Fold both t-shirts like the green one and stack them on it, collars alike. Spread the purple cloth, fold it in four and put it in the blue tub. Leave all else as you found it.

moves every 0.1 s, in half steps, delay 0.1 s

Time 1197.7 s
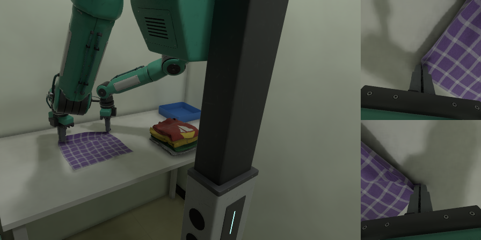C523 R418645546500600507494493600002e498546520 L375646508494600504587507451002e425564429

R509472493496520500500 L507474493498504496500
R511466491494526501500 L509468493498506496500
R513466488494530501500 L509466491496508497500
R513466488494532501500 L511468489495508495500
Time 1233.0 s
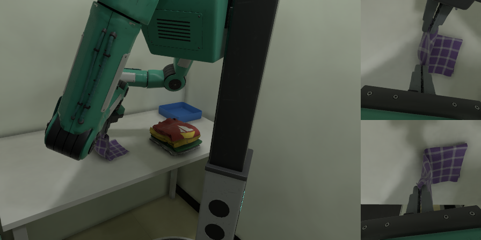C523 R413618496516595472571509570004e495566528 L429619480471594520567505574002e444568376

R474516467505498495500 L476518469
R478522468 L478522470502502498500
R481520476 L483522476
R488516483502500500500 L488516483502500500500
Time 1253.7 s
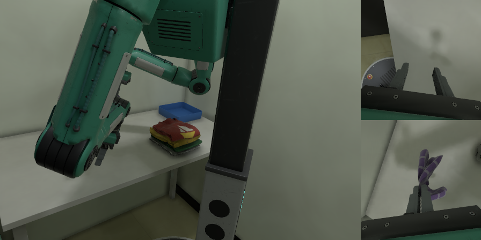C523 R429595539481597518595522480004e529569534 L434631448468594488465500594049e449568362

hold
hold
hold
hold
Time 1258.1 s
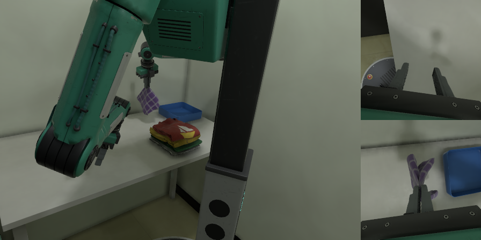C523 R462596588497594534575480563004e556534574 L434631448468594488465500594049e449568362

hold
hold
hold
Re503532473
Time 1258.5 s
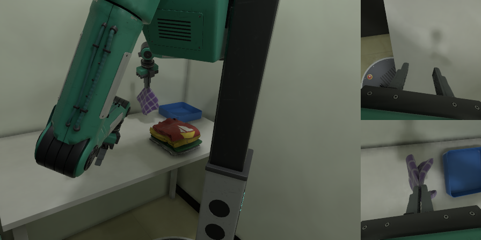C523 R462596588497594534575480563004e556534574 L434631448468594488465500594049e449568362

Re504560447
Re500570436
R502496498e494568432
Re487566429
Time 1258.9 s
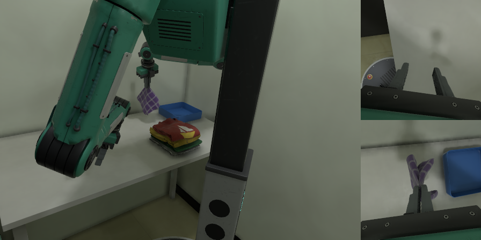C523 R462596588497594533575480563004e556548561 L434631448468594488465500594049e449568362

Re483562428
R502500498e477558426
Re473556425
Re467552426
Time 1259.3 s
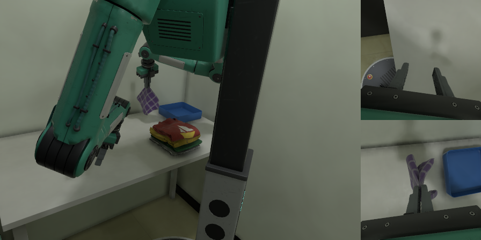C523 R462596588497594533575480563004e552560545 L434631448468594488465500594049e449568362

Re463546426
R502496498e456542425
Re452538425
R502498498e458528441
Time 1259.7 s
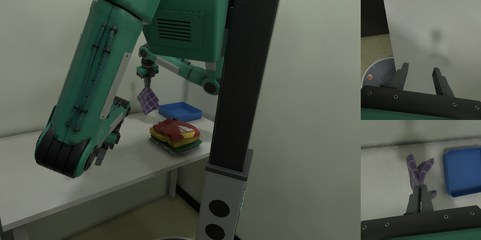C523 R462596588497594533575480563004e544569529 L434631448468594488465500594049e449568362

Re476512469
R502498498
hold
hold
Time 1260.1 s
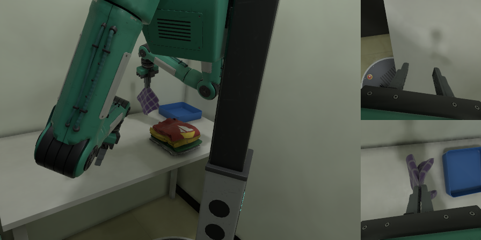C523 R462596588497594534575480563004e541571524 L434631448468594488465500594049e449568362

hold
hold
hold
hold
hold
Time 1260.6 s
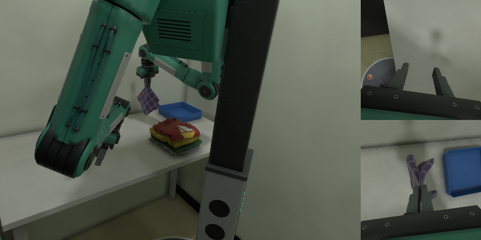C523 R462596588497594534575480563004e541571524 L434631448468594488465500594049e449568362

hold
hold
hold
hold
hold
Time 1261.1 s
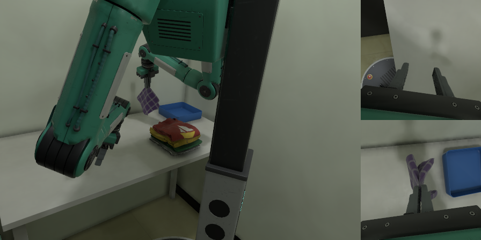C523 R462596588497594534575480563004e541571524 L434631448468594488465500594049e449568362

R511496505502496498500
R520496514503492494500
R531496522505488491500
R538496528505486489500
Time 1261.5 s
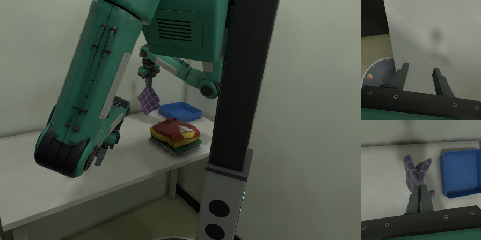C523 R464596590498594535572477566004e543570526 L434631448468594488465500594049e449568362

R542496533507484489500
R545494537509484489500
R547496537508484487500
R547496537508484487500
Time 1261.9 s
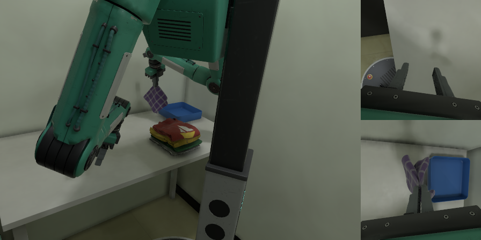C523 R475595599502591541560466573004e553565533 L434631448468594488465500594049e449568362

R547496535509484489500
R545496537509484489500
R545496537508484487500
R545496537508484487500
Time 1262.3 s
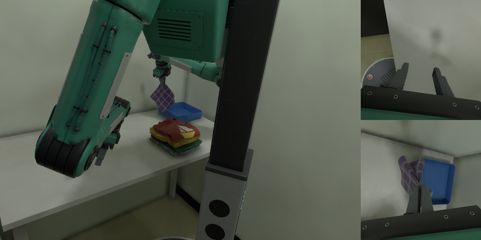C523 R484595608505588547547456577004e563560538 L434631448468594488465500594049e449568362

R545496537509484489500
R545496537511484491500
R543498535511486489500
R543498535509486489500
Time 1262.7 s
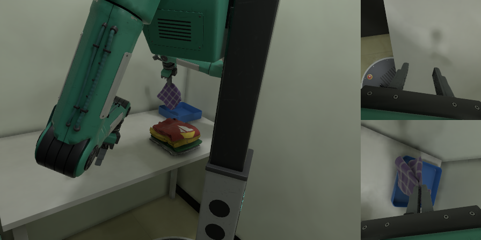C523 R494595616507584554534447578004e571554541 L434631448468594488465500594049e449568362

R543498537509486489500
R545500539511486489500
R543504537511486489500
R541506537509486491500
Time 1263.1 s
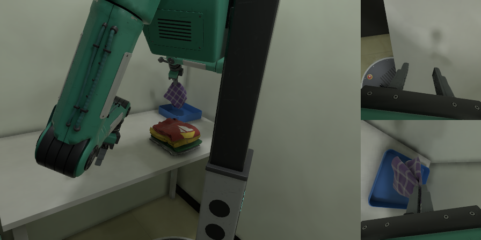C523 R502596624508580559522441577004e577549543 L434631448468594488465500594049e449568362

R539506536509488491500
R536506532509490491500
R529504525507492491500
R522502517505494493500
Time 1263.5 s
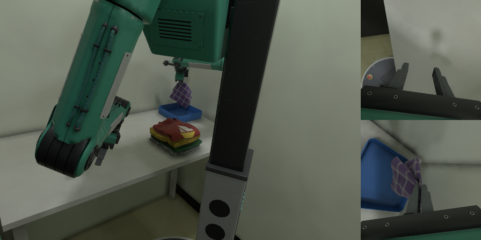C523 R510598632508576565512435575004e582545545 L434631448468594488465500594049e449568362

R511498509504496498500
hold
hold
hold
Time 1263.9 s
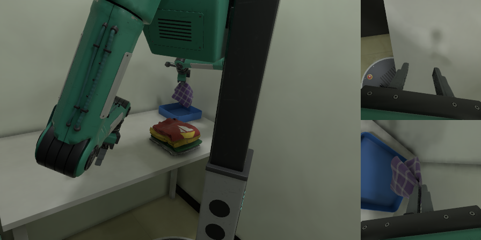C523 R512598634508574566508433574004e584543545 L434631448468594488465500594049e449568362

hold
hold
hold
hold
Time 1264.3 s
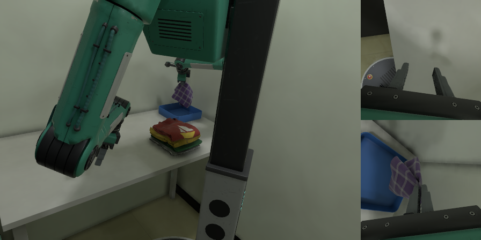C523 R512598634508574566508433574004e584543545 L434631448468594488465500594049e449568362

hold
hold
hold
hold
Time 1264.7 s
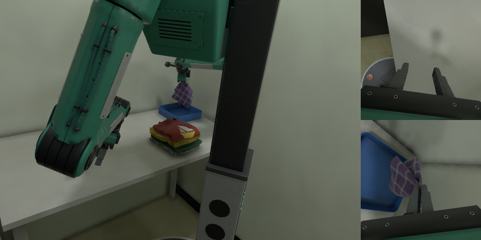C523 R512598634508574566508433574004e584543545 L434631448468594488465500594049e449568362

hold
hold
hold
hold
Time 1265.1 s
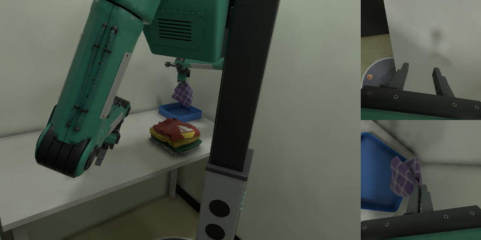C523 R512598634508574566508433574004e584543545 L434631448468594488465500594049e449568362

hold
hold
hold
R503498506
R504498514498500500500
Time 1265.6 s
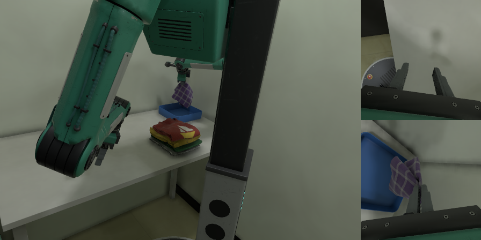C523 R512598634508574566508433574004e584543545 L434631448468594488465500594049e449568362

R505498524
R507500527496500500500
R508502529496500500500
R506502532496500500500
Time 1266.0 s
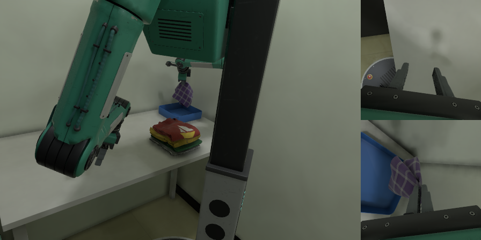C523 R513599640508576565509435575004e582542548 L434631448468594488465500594049e449568362

R505504528496500500500
R507508523496500500500
R505512524496500502500
R505516522496500502500
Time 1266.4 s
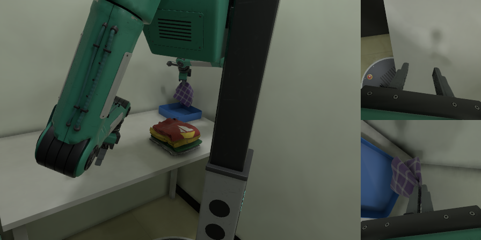C523 R514601647507578562509438578004e579540553 L434631448468594488465500594049e449568362

R504524518496500500500
R504530514496500500500
R503534508
R502534500
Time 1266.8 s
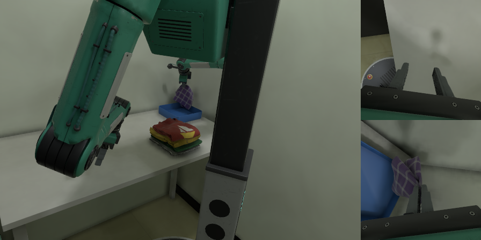C523 R514608651507580560509440579004e576542555 L434631448468594488465500594049e449568362

R501530492
R502530486
R502524480
R501520474
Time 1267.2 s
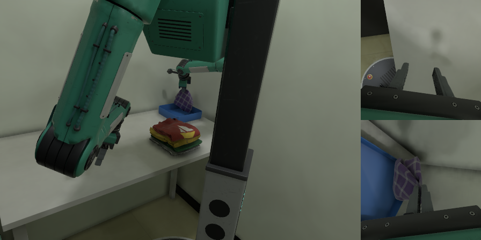C523 R514614649507580560509440579004e574544553 L434631448468594488465500594049e449568362

R500516468
R502514464
R500512464
R500514464
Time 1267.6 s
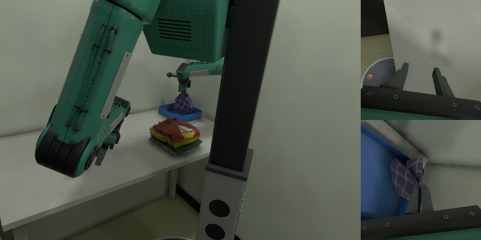C523 R514618643507580560509440579004e576546549 L434631448468594488465500594049e449568362

R498514466
R498512468
R498512468
R496510470
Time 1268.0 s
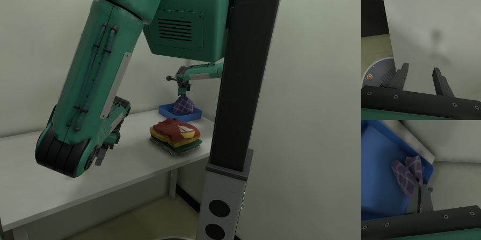C523 R514622636507580560510440579004e577548545 L434631448468594488465500594049e449568362

R497508474
R500506482
R501502490
hold
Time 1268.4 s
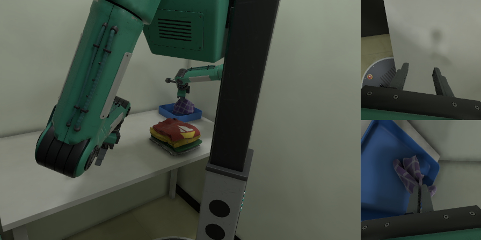C523 R513624631507580560509440579004e577550541 L434631448468594488465500594049e449568362

hold
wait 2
R497498494
R493500489
R490502483
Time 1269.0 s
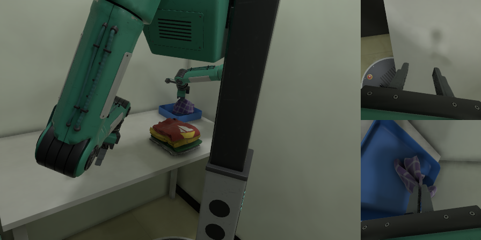C523 R512624631507580560509440579004e577550541 L434631448468594488465500594049e449568362

R490502481498500498500
R489504479
R487506477498500500500
R489508477
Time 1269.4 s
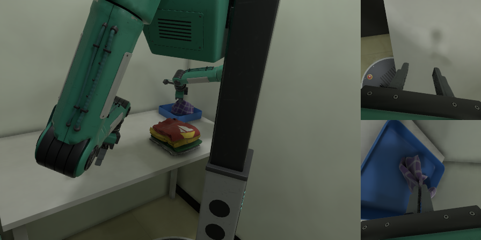C523 R509626626507581558509441580004e576552540 L434631448468594488465500594049e449568362

R491508477498500500500
R493510477496500500500
R495512476496500500500
R495512478496500500500
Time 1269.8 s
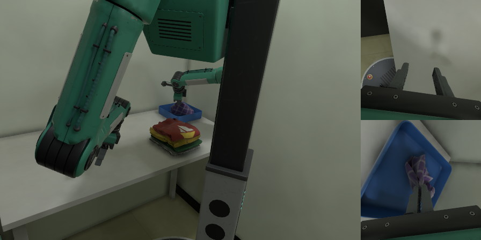C523 R508628622507582557509443582004e575553538 L434631448468594488465500594049e449568362

R497512478496500500500
R500510482496500500500
R500508486496500500500
hold
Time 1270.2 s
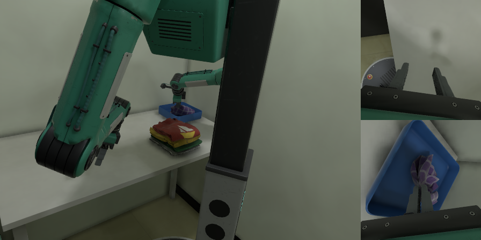C523 R507631619507584554509445583004e575554537 L434631448468594488465500594049e449568362

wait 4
R502496498
hold
hold
R503498494
R505498489500502502500
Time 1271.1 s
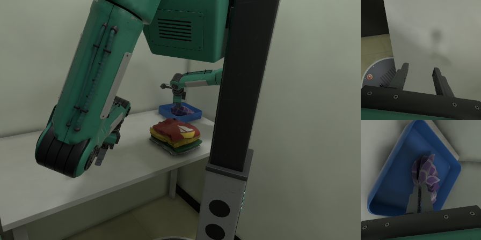C523 R507631618507584554509446584004e575554537 L434631448468594488465500594049e449568362

R506500483500504502500
R508502481498504502500
R509504477496506500500
R509504477496508500500
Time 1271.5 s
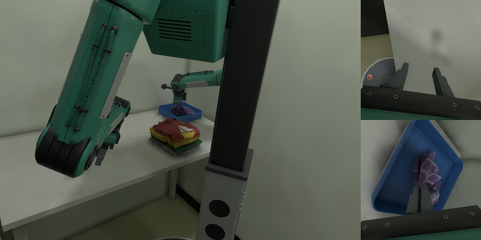C523 R508632615507585553512447584004e576555534 L434631448468594488465500594049e449568362

R511506474494508501500
R511506474492510503500
R509508477490510503500
R508512481490508501500
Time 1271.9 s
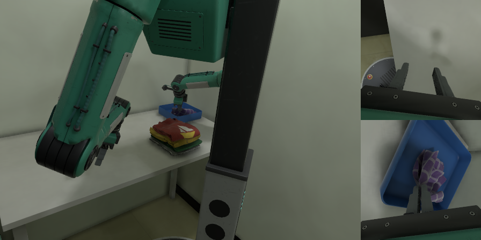C523 R510634610510587548519451585004e576556531 L434631448468594488465500594049e449568362

R505514491490504501500
R502518498490502503500
R500520504492500503500
R499520504492500503500
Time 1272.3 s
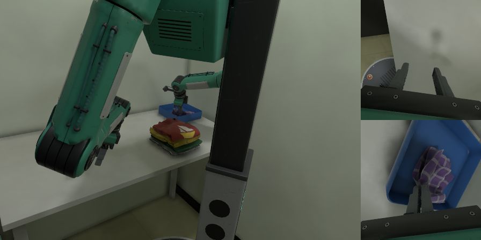C523 R511637609510590541522457588004e575556532 L434631448468594488465500594049e449568362

R499520506492500503500
R501518506490498503500
R501516506490496501500
R499514508492496501500
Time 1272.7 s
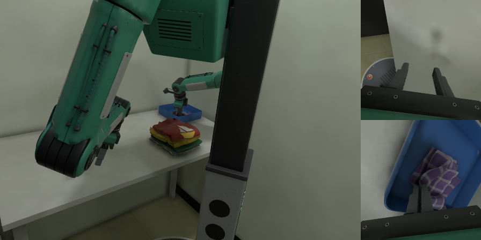C523 R511642610508593536522464590004e573556534 L434631448468594488465500594049e449568362

R501510506494496503500
R500508504494498503500
R502502502498498500500
hold
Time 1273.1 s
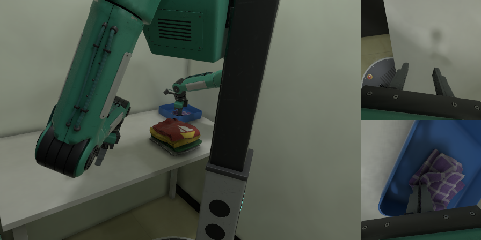C523 R511645612506595531520469593004e571556537 L434631448468594488465500594049e449568362

hold
R500498498
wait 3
R500500496
hold
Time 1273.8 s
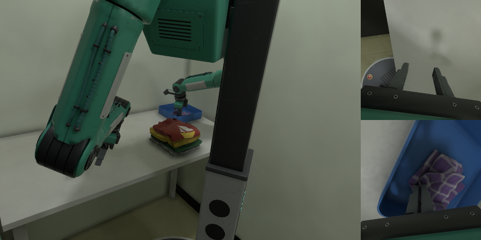C523 R510645612506595531519469593004e571556538 L434631448468594488465500594049e449568362

hold
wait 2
R501498494498496500500
R499498488496494500515
R498496482492496501500
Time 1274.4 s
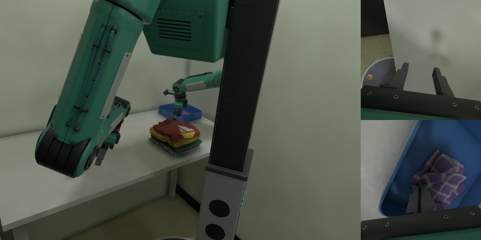C523 R510645611505595530517470594007e572556538 L434631448468594488465500594049e449568362

R497496478486498502513
R497494478484498502500
R499490478484500504500
R500482482486500504500
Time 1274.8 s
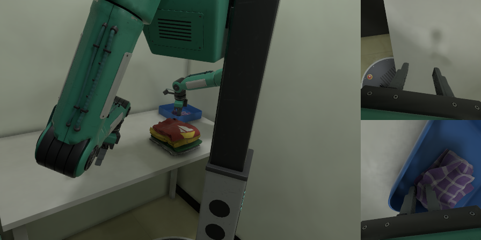C523 R509645608504598521516479596020e572555539 L434631448468594488465500594049e449568362

R499476488488500501500
R499472492
R499470494496500500500
R501472494
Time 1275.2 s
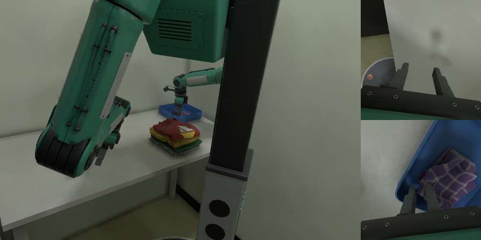C523 R509640605503599514517486598020e574553540 L434631448468594488465500594049e449568362

R499472494500500500503
R501474494500500500503
R500472496
R500472498500504502500
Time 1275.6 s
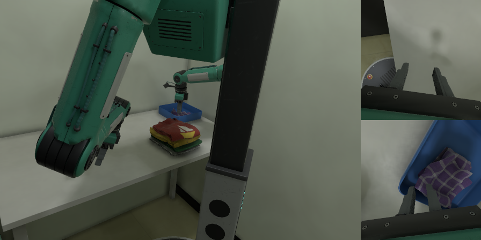C523 R509634605502599513517487598023e577551541 L434631448468594488465500594049e449568362

R500474500500508504500
R500474502501512506500
R499474506499514508504
R499476506499518510500
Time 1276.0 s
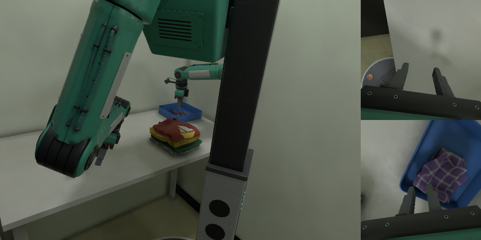C523 R509628606499599513525488596027e578550540 L434631448468594488465500594049e449568362

R499478508501518510500
R501482506501516508500
R500486504501512506500
R500492502500506504500
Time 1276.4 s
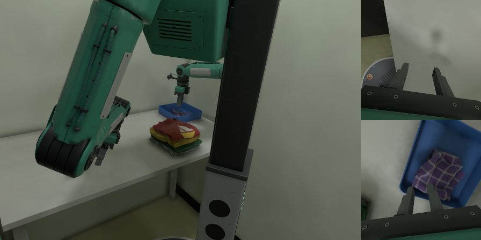C523 R509625607495599513536490593027e579551538 L434631448468594488465500594049e449568362

hold
hold
R503498506500504500500
R506498513502510500500
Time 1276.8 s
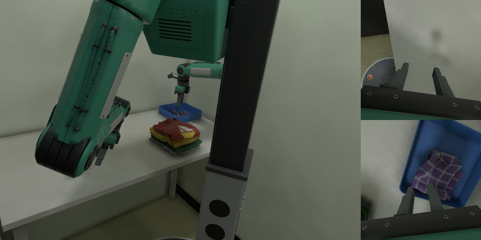C523 R509625608494599513538490592027e579551538 L434631448468594488465500594049e449568362

R507500521502514500500
R507502527502516498500
R508502533502518498500
R508504535504518498500
